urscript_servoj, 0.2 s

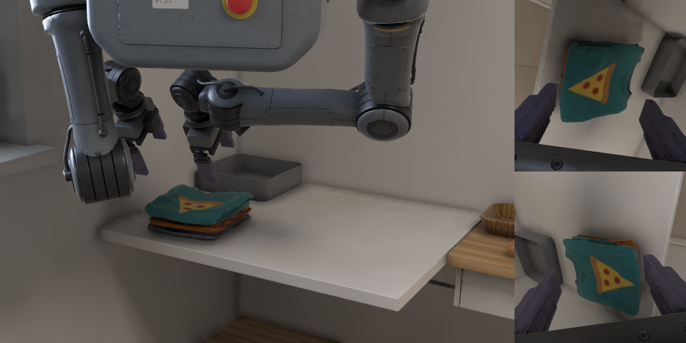R joints 40 6 -89 100 23 -101 -15, 418 78 203, 58 -12 -80, -79 16 -60, 92. L joints -9 -13 20 123 -52 -75 -73, 452 236 206, 57 -12 -81, 79 -17 59, 93. Torso joints 571. Base. Camera -1139 -247 603, 95 15 -26, 16 -99 1
servoj([0.7036, 0.1129, -1.5519, 1.7406, 0.4067, -1.7613, -0.2659]) # right
rq_move(5) # right
servoj([-0.1560, -0.2192, 0.3551, 2.1519, -0.9029, -1.3093, -1.2666]) # left
rq_move(4) # left
set_torso([0.571])
set_base([0.000, 0.000, 0.0000])

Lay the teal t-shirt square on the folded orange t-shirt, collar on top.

halt
